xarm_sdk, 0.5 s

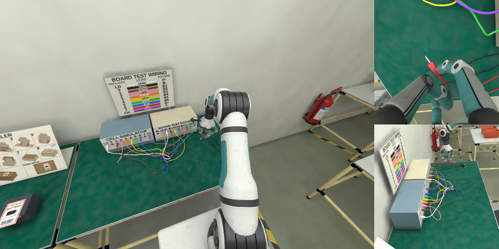R 641 -176 982, -8 16 -98, 31 -94 -17, 39, tips 0 28 100, 12 -2 144, 16 22 109, -16 22 108, -11 -1 143. Base. Camera 22 159 1731, 69 -24 -68, -32 -95 0
arm.set_servo_cartesian([641.2, -176.4, 981.6, -170.1, 1.4, 18.6])
arm.set_gripper_position(210)
arm.move_thumb(0.0, 28.0, 99.8)
arm.move_index(12.0, -2.0, 144.1)
arm.move_middle(16.1, 22.2, 108.6)
arm.move_ring(-16.0, 22.1, 108.2)
arm.move_little(-10.7, -1.5, 143.1)
base.move(0.0, 0.0, 0.0)

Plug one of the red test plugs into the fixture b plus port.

arm.set_servo_cartesian([660.6, -174.9, 980.8, -167.4, 1.8, -35.6])
arm.set_gripper_position(212)
arm.move_thumb(0.0, 28.5, 99.8)
arm.move_index(-1.1, -0.2, 136.4)
arm.move_middle(15.7, 22.2, 109.0)
arm.move_ring(-15.6, 22.2, 107.8)
arm.move_little(1.3, -1.2, 135.8)
